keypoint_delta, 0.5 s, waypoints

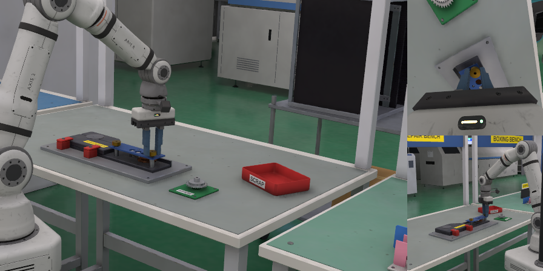R -117 523 1798, 0 100 0, -87 0 -49, 23. Camera 592, 1 25 97, 100 -5 0

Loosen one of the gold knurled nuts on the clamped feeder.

R500500501458501510539501488
